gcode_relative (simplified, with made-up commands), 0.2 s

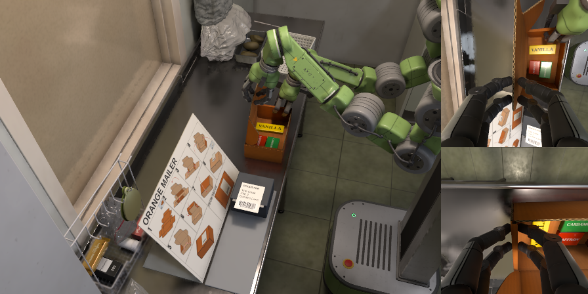R 527 -120 859, 26 1 -96, -3 100 0, 7, tips 19 -11 147, 18 12 147, -18 12 148, -18 -11 147. L 593 38 1053, 31 -10 -95, -95 -3 -31, 6, tips 18 12 146, 18 -10 147, -18 -10 147, -18 13 146. Base. Camera 350 1057 1998, 23 -62 -75, -96 -29 -5

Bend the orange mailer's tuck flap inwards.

T1 G91 G1 X0.0 Y0.0 Z0.0 A0.0 B0.0 C0.0 S0.0
T1 M100 (thumb) 0.0 15.8 -8.9
T1 M100 (index) 0.0 -22.7 -12.5
T1 M100 (middle) 0.0 -22.7 -13.4
T1 M100 (ring) 0.0 20.3 -13.4
T2 G91 G1 X-3.7 Y0.1 Z-0.3 A0.0 B0.0 C0.0 S0.0
T2 M100 (thumb) 0.0 -2.5 0.0
T2 M100 (index) 0.0 2.8 0.1
T2 M100 (middle) 0.0 2.8 0.1
T2 M100 (ring) 0.0 -2.2 0.0
